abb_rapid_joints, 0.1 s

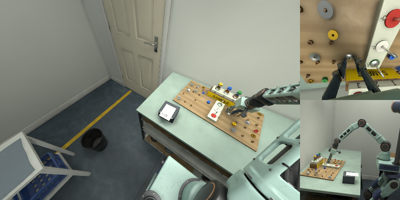R joints 15 48 10 89 0 25 -24, 666 -61 36, 32 7 -94, -23 97 0, 30. Torso joints 332. Base. Camera -20 181 672, 50 38 -78, 61 -80 0
MoveAbsJ [15.3,48.2,9.8,89.5,0.2,24.8,-23.6], vmax, fine, tool0;
g_MoveTo 30.3;
Set_torso [332.1];
Set_base [0.0,0.0,0.0];

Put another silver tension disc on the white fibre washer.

MoveAbsJ [16.0,48.6,10.5,89.3,-0.1,25.0,-24.9], vmax, fine, tool0;
g_MoveTo 26.4;
